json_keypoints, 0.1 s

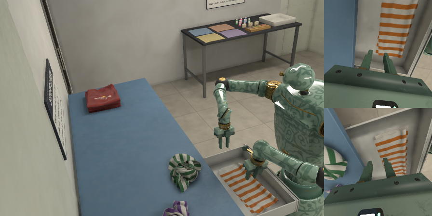R 481 -147 896, 9 17 -98, -100 2 -9, 32. L 478 126 894, 8 -17 -98, -100 3 -9, 32. Base. Camera 1160 1022 1986, -23 -83 -51, -94 32 -9
{"right": {"points": [470.0, -167.4, 1014.0, 506.6, -147.8, 898.5, 455.2, -146.7, 893.9]}, "left": {"points": [468.7, 146.3, 1011.8, 452.8, 126.5, 891.7, 504.1, 125.0, 896.3]}, "base": [0.0, 0.0, 0.000]}

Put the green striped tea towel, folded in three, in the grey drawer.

{"right": {"points": [469.8, -167.6, 1014.0, 506.4, -148.0, 898.5, 455.0, -146.9, 893.9]}, "left": {"points": [468.5, 146.4, 1011.9, 452.7, 126.6, 891.8, 504.0, 125.0, 896.3]}, "base": [16.3, -1.7, -0.003]}
